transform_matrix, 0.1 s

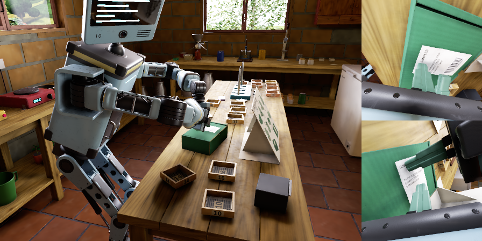R 515 160 868, 35 74 -58, 25 52 82, 0. L 473 192 854, 8 -36 -93, 92 -34 21, 0. Base. Camera 514 -1145 1406, -10 92 -37, 99 10 -2
right matrix: -0.901 0.251 0.354 0.515 0.433 0.520 0.736 0.160 0.000 0.817 -0.577 0.868; gripper: 0.000
left matrix: 0.394 0.916 0.076 0.473 0.867 -0.343 -0.363 0.192 -0.306 0.208 -0.929 0.854; gripper: 0.000
base: 0.000 0.000 0.000

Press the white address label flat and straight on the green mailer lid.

right matrix: -0.903 0.255 0.346 0.513 0.430 0.522 0.737 0.162 0.008 0.814 -0.581 0.854
left matrix: 0.392 0.917 0.069 0.473 0.868 -0.344 -0.358 0.192 -0.305 0.200 -0.931 0.845
